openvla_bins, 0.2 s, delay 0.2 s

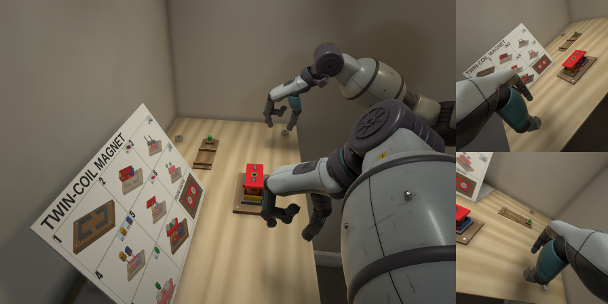R 176 -95 1031, -1 85 53, -95 -18 26, 26, tips 21 25 153, 22 90 155, 8 54 93. L 113 135 563, -1 84 54, 90 24 -36, 29, tips 22 -24 154, 22 -92 155, 9 -54 92. Base. Camera 570, 0 -84 -54

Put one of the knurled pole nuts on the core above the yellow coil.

138 123 155 128 134 133 56 128 128 128 128 128 128 128 128 128 128 128 128 128 128 128 63 128 128 128 128 128 128 128 128 128 128 128 128
